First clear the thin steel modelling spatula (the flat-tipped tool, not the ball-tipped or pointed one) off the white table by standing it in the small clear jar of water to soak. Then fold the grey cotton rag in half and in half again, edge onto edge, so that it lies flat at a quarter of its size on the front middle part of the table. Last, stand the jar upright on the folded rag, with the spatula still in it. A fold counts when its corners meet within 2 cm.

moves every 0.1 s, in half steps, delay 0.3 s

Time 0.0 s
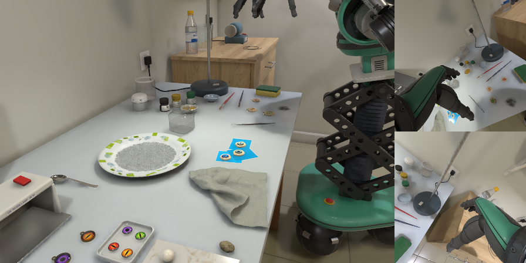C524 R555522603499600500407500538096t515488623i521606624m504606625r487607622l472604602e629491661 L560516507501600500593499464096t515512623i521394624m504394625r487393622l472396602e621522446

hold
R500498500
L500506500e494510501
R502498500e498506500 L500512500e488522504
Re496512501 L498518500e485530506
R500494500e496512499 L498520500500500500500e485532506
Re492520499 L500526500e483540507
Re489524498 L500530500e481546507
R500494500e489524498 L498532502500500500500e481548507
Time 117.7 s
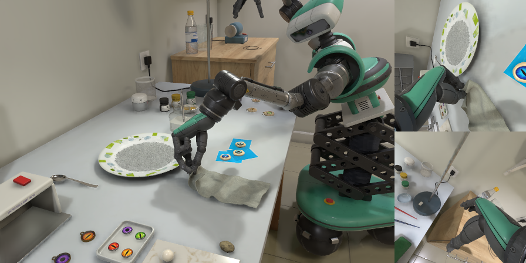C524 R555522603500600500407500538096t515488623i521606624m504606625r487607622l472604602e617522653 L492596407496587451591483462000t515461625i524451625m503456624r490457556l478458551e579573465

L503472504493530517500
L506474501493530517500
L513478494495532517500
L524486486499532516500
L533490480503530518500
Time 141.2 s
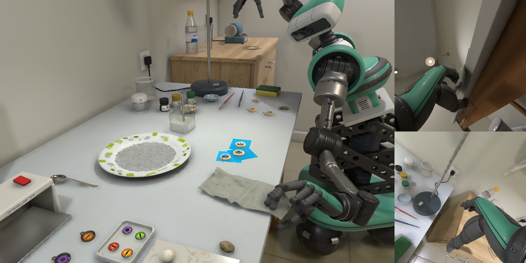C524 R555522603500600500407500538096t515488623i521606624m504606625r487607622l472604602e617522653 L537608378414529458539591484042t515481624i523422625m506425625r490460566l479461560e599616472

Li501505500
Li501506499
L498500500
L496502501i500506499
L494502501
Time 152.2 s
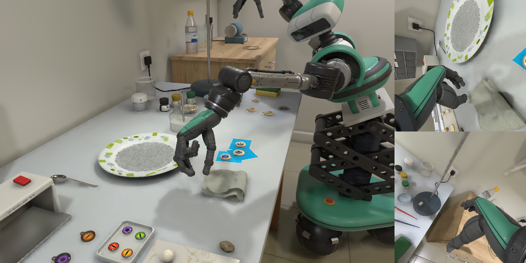C524 R555522603500600500407500538096t515488623i521606624m504606625r487607622l472604602e617522653 L497592398504586450597484481020t515471625i523436626m506435625r490460566l479461560e585559462

L501494504505496507500
L502498502502498502500
hold
hold
L505500495498504502500t500497500i500503500m500503500
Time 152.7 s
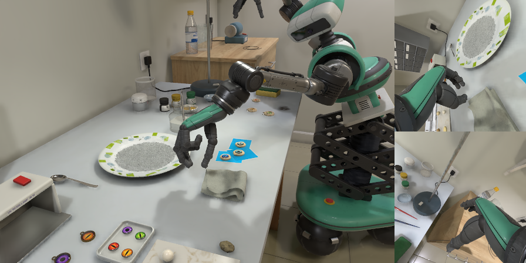C524 R555522603500600500407500538096t515488623i521606624m504606625r487607622l472604602e617522653 L496589401495593462599500486020t515471625i523436626m506435625r490460566l479461560e589562459

L511502490497510507500t500495499i500503499m500502499
L518504483496518513500t501485496i499508498m500506498r500500498l500500498
L525504478492524515500t500498500i500501500m500501500r500500499l501500500
L530508473491526518500t501492498i500505499m500504499r500500498l500500499
L530508471491528518500t499506502i501497501m500499501r500500501l500500501
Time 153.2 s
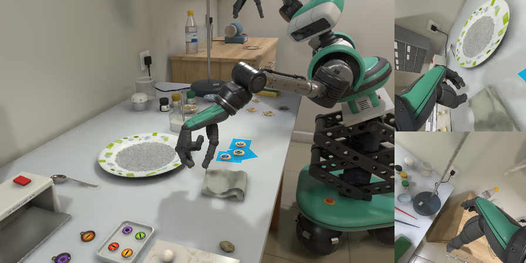C524 R555522603500600500407500538096t515488623i521606624m504606625r487607622l472604602e617522653 L497589400492592462599502483016t515469624i523438626m506437625r490460566l479461560e590564458

L530510471491530520500t500505501
L530508473491528518500
L528512473492524515500
L524512476494520511500
L521514478497512507500
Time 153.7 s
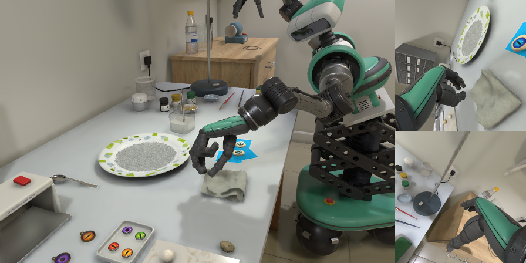C524 R555522603500600500407500538096t515488623i521606624m504606625r487607622l472604602e617522653 L503591394468586461590515459009t515464624i524440625m506440625r490460566l479461559e594576456

L518516483
L512512488
L509510492500500500500
hold
hold
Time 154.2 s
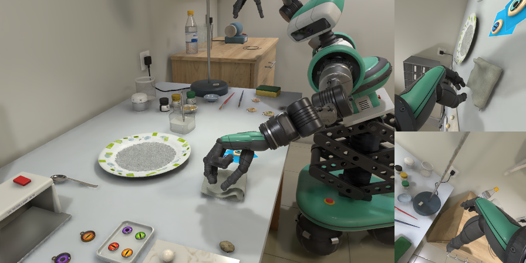C524 R555522603500600500407500538096t515488623i521606624m504606625r487607622l472604602e617522653 L508594388454581464581522446013t515467624i524439625m506439625r490460566l479461559e594575456

hold
L500500502
L503504504
L505508505
L505510505
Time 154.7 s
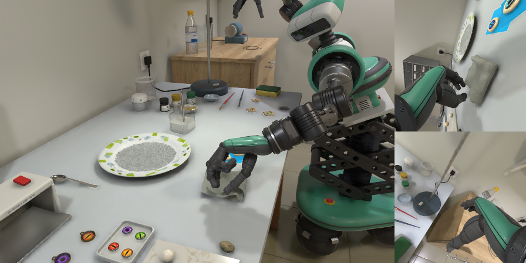C524 R555522603500600500407500538096t515488623i521606624m504606625r487607622l472604602e617522653 L509596387454581464581522446013t515467624i524439625m506439625r490460566l479461559e594576456

L502508502
L500508500
L500508500
L500508500
L500508500
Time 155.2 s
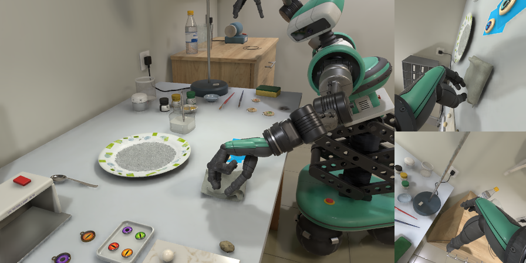C524 R555522603500600500407500538096t515488623i521606624m504606625r487607622l472604602e617522653 L510598388454581464581522446013t515467624i524439625m506439625r490460566l479461559e595580456

L500508500
L502510500
hold
hold
L500504500
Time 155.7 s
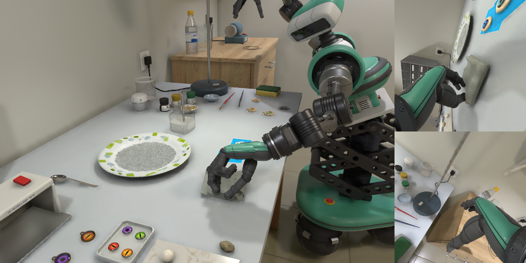C524 R555522603500600500407500538096t515488623i521606624m504606625r487607622l472604602e617522653 L510600388454581464581522446013t515467624i524439625m506439625r490460566l479461559e595581456

hold
L500500500500500500500
Li500501500
hold
Lt500500501
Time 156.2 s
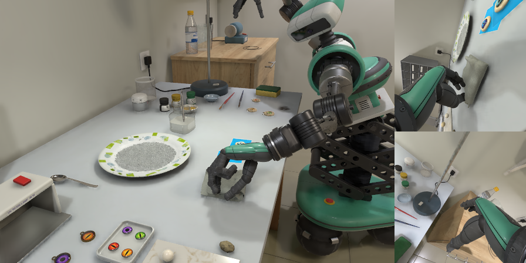C524 R555522603500600500407500538096t515488623i521606624m504606625r487607622l472604602e617522653 L510600388454581464581522446013t515467624i524439625m506439625r490460566l479461559e596581456

hold
Lt500500501
hold
Lt501504500i500497500m500497501
L498502502497500496500t501509500i500493500m500494501
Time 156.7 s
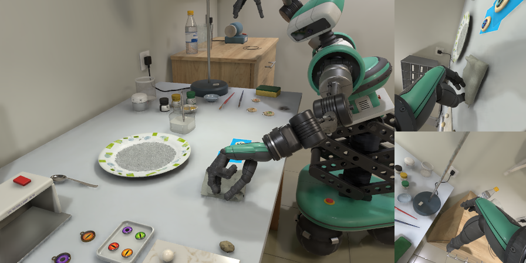C524 R555522603500600500407500538096t515488623i521606624m504606625r487607622l472604602e617522653 L510600388454581464581522446013t515467625i524439625m506439625r490460566l479461559e596581456

L496502503495500493500t501510499i500492499m500494500
L494500503495500493500t501510500i500492500
L494500503497500494500
L496502503497500494500
L496502503497500496500t501500500m500501500
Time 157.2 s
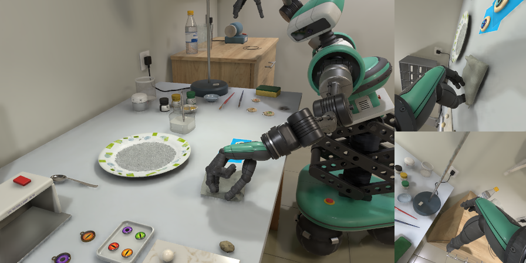C524 R555522603500600500407500538096t515488623i521606624m504606625r487607622l472604602e617522653 L509600388456581462582519445022t514471624i523435625m506434626r490460566l479461559e596581456

Lt502490499i500503500m500504499r500500498l500500499
Lt502482496i499507499m500507498r500500497l501500497
Lt503475492i499511497m500510496
Lt501484495i499509498m500507498r500500497
Lt500498500i500503500m500502500r500500497l501500498
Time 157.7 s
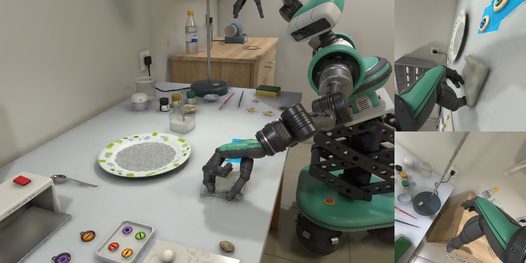C524 R555522603500600500407500538096t515488623i521606624m504606625r487607622l472604602e617522653 L509600389459582460582514445027t514475624i523431625m506434625r490460566l479461559e595581456

Lt499506503i501499501m500498502l500500498
Lt499507504r500500497l500500498
Lm500499501r500500497l500500498
L500500500500500498500t500504502r500499498l500499498
Li500499501
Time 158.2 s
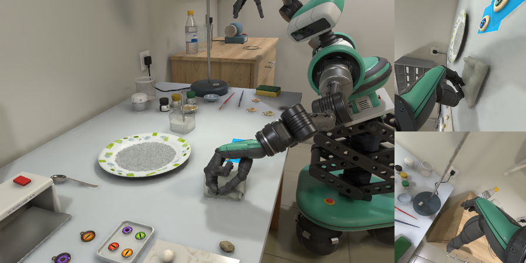C524 R555522603500600500407500538096t515488623i521606624m504606625r487607622l472604602e617522653 L509600389459582460582514445002t516457620i522439624m506442623r490460561l479461555e595581456

Lm500500501l500499500
Lt500503501i501498501m500498501r500499501l500500501
L500498500t499509501i501494501m500493501r500500502l500500503
L500496500t499513501i501491501m500489501r500500506l500501503
L500494500t500512501i500491501
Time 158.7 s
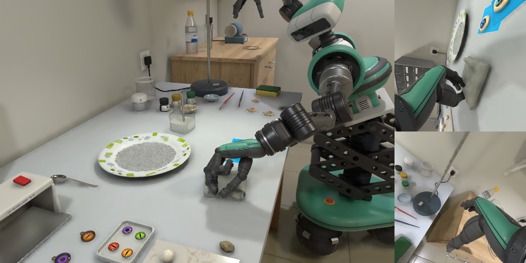C524 R555522603500600500407500538096t515488623i521606624m504606625r487607622l472604602e617522653 L509600389460582460582513445008t516463623i523439624m506440624r490460559l479460553e595580456

L500488500t500508500i500492500m500494500l500500502
L500484500i500496500r500500502l500500502
L498482502i500499500
L499484504i500501500l500500502
L493480507500498500500
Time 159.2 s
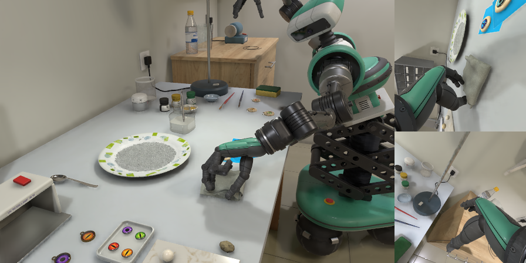C524 R555522603500600500407500538096t515488623i521606624m504606625r487607622l472604602e617522653 L509599389460582460582513445030t515475625i524430625m506430626r490460564l478461556e595580456

L488474512502494498500
L481474519505484493500l501501501
L476480524508476489500
L470486529510470486500
L467486532512468486500
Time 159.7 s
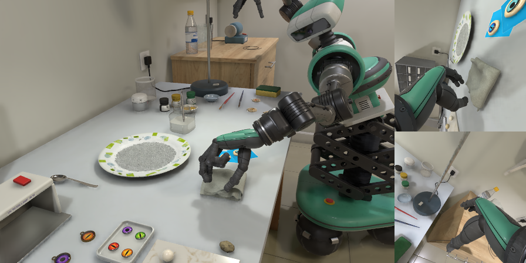C524 R555522603500600500407500538096t515488623i521606624m504606625r487607622l472604602e617522653 L507594390461583460583513446034t515478624i523428625m506429625r491460565l478460559e595578456

L467486532512468486500
L468486529512468486500
L475490522510474488500
L482492515507480491500
L491496508
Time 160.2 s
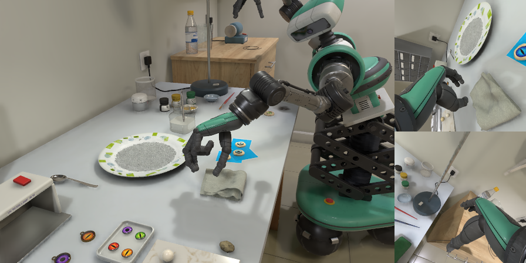C524 R555522603500600500407500538096t515488623i521606624m504606625r487607622l472604602e617522653 L500590398483590459596505471034t515478624i524428625m506429625r491460566l479461560e593572457

L497498505502496500500
L500500500
hold
hold
hold
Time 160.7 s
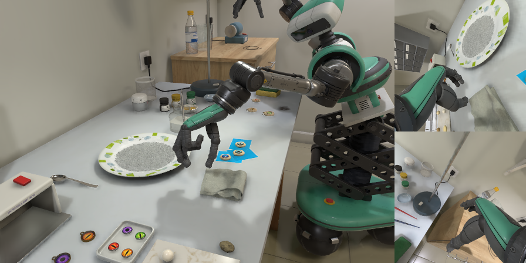C524 R555522603500600500407500538096t515488623i521606624m504606625r487607622l472604602e617522653 L497589401495592462599499486034t515478624i523428625m506429625r491460566l479461560e589563459

Lt500502501i500497501m500499500r500500501
Lt500512502i500487503m500492502r499502510l500501503
Lt500524501i499478502m499479502r498493535l501501520
Lt500529498i498472498m498475501r495463553l498482543
Lt500524497i498478496m498476499r497439545l493447543
